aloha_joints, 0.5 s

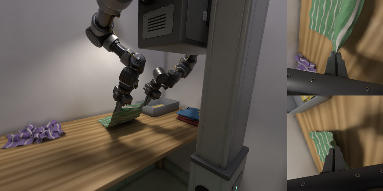R joints 44 26 -111 123 41 -95 158, 379 -109 160, 51 0 -86, -86 1 -51, 2. L joints 79 -11 -141 121 -80 -55 146, 379 105 160, 51 0 -86, -86 0 -51, 2. Torso joints 946. Base. Camera -257 497 391, 72 -66 -21, -67 -74 2
[1.382, -0.196, -2.466, 2.110, -1.397, -0.958, 2.555, 0.02, 0.769, 0.455, -1.940, 2.141, 0.714, -1.663, 2.766, 0.02, 0.946, 0.000, 0.000, 0.000]

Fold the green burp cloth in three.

[1.235, -0.171, -2.478, 2.050, -1.313, -0.977, 2.442, 0.00, 0.577, 0.456, -1.883, 2.083, 0.763, -1.612, 2.662, 0.00, 0.945, 0.000, 0.000, 0.000]
